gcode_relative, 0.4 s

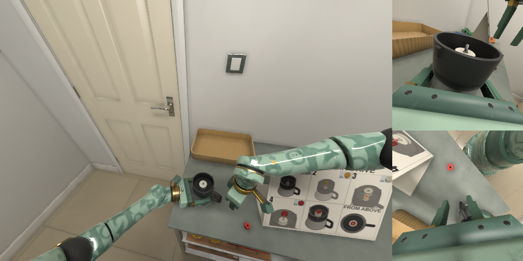R 353 -134 134, 1 0 -100, -76 65 -1, 42. L 434 -17 50, 28 -94 -19, -96 -29 1, 94. Base. Head 3 40. Camera 124 5 670, 76 4 -64, 5 -100 0

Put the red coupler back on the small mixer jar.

T1 G91 G1 X-33.3 Y-51.0 Z-45.4 A0.0 B0.1 C41.4 S41.5
T2 G91 G1 X0.0 Y0.0 Z0.0 A0.0 B0.0 C0.0 S84.3
